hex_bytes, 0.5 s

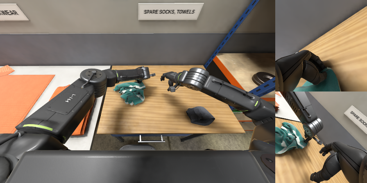R 165 419 345, -5 99 13, -34 -14 93, 61, tips 12 2 104, 20 76 106, 6 76 105, -9 34 56, -18 33 50. L 12 571 501, 0 100 0, 40 0 -92, 5, tips 13 -28 102, 19 -46 103, 5 -46 101, -8 -34 53, -18 -33 48. Base. Head 0 55. Camera 1403, 0 82 57, 100 0 0

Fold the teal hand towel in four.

8008008008008008003F28008008008008008008008008008008008008008008007F883F81D800800800FFF7FC7BB7EC7FC8427F27F68447FF8008027D77FB8007DE800800800800800
